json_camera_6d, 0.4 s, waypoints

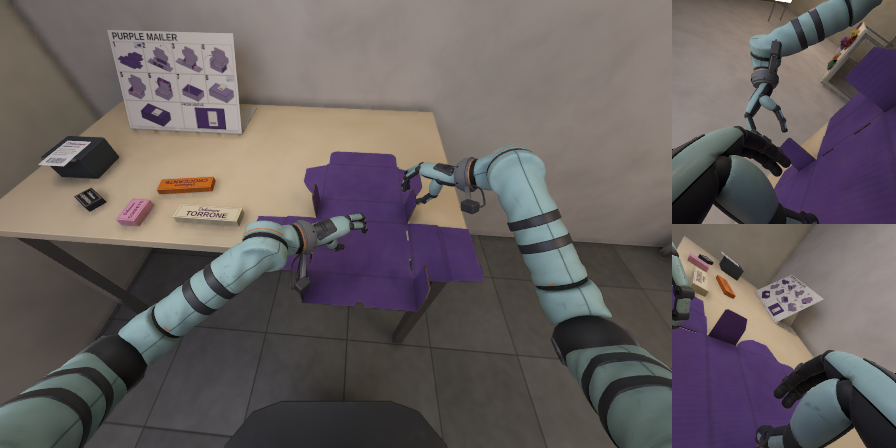R 178 -70 595, -28 48 83, -64 -74 22, 29, tips 13 19 104, 17 61 105, 4 60 105. L 34 30 563, 43 25 87, -74 64 18, 50, tips 13 -8 105, 18 -70 105, 4 -71 105. Base. Head 0 42. Camera 1327, 0 -62 -78
{"right": {"position": [0.178, -0.070, 0.595], "rotation": [-0.716, 0.472, -0.514, -0.641, -0.737, 0.215], "gripper": 0.029, "thumb": [0.013, 0.019, 0.104], "index": [0.017, 0.061, 0.105], "middle": [0.004, 0.060, 0.105]}, "left": {"position": [0.034, 0.030, 0.563], "rotation": [0.514, 0.722, -0.464, -0.744, 0.644, 0.178], "gripper": 0.050, "thumb": [0.013, -0.008, 0.105], "index": [0.018, -0.070, 0.105], "middle": [0.004, -0.071, 0.105]}, "base": [0.000, 0.000, 0.000], "head": [-0.002, 0.734]}

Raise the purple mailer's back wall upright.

{"right": {"position": [0.185, -0.081, 0.604], "rotation": [-0.355, 0.688, -0.633, -0.926, -0.354, 0.135], "gripper": 0.027, "thumb": [0.013, 0.018, 0.104], "index": [0.018, 0.059, 0.106], "middle": [0.004, 0.060, 0.105]}, "left": {"position": [0.079, 0.106, 0.510], "rotation": [0.110, 0.943, -0.313, -0.866, 0.246, 0.435], "gripper": 0.050, "thumb": [0.013, -0.008, 0.105], "index": [0.018, -0.071, 0.105], "middle": [0.004, -0.070, 0.105]}, "base": [0.000, 0.000, 0.000], "head": [-0.005, 0.732]}
